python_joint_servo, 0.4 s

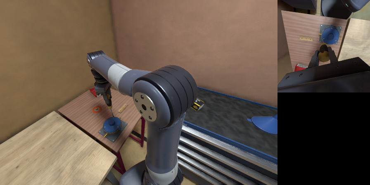R joints -17 16 74 0 89 136, 454 123 233, 1 -1 -100, -88 48 -1, 31. Torso joints 476. Base. Camera 19 121 612, 71 -30 -64, -39 -92 0
arm.servo_j([-0.305, 0.288, 1.288, -0.008, 1.557, 2.377])
arm.gripper.move(0.031)
torso.move(0.476)
base.move(0.000, 0.000, 0.000)

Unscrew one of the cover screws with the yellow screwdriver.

arm.servo_j([-0.306, 0.290, 1.297, -0.009, 1.545, 1.631])
arm.gripper.move(0.021)
